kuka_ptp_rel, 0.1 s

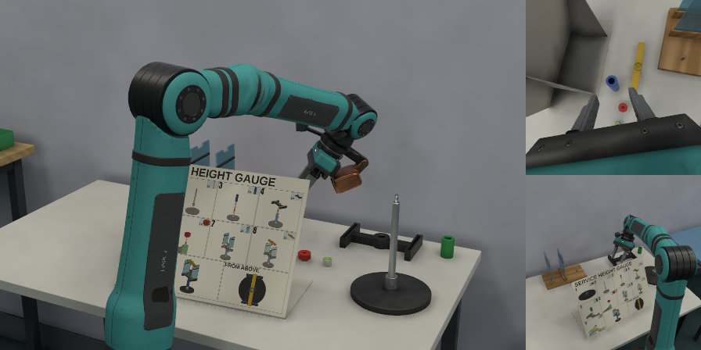R joints 22 6 103 24 96 43, 608 -122 185, -22 53 -82, 92 39 0, 53. Camera -1015 -723 840, 87 37 -34, 39 -92 0

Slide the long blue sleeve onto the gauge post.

PTP_REL {A1 -0.77, A2 0.10, A3 1.41, A4 -0.06, A5 -0.10, A6 -1.43}
